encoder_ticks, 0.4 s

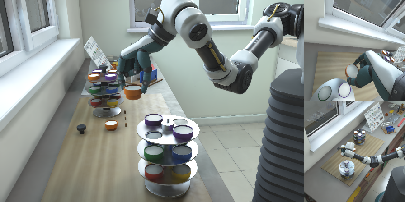R joints 61 6 73 -31 -108 62, 612 -372 289, 17 3 -99, 18 -98 0, 30, tips 15 15 124, 15 75 125, 6 45 62, -10 43 56, -22 42 51. Torso joints 316. Base. Camera 1103 76 504, -73 -58 -36, -61 79 -1
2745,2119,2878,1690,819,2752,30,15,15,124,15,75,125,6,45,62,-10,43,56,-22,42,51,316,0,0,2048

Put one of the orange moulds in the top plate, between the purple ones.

2746,2120,2875,1691,820,2754,15,16,31,122,17,60,123,6,44,63,-10,43,56,-21,41,51,316,-4,13,2072
